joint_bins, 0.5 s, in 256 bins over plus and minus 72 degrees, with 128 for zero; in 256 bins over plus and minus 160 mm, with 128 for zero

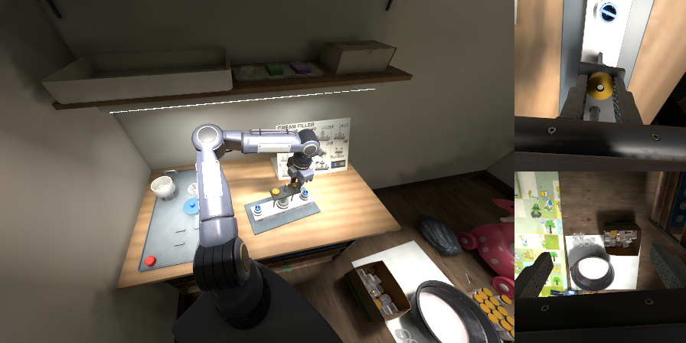R joints -20 -8 -25 102 -24 85 26, 326 -344 342, 0 0 -100, 47 88 0, 110. L joints 47 52 75 98 -68 87 -160, 473 244 176, 0 0 -100, -38 -92 0, 27. Torso joints 556. Base. Head 43 47. Camera 30 55 749, 50 46 -73, 68 -73 0

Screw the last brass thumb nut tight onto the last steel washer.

128 128 128 128 128 128 128 255 128 128 128 128 128 128 125 98 128 128 128 128 128 128
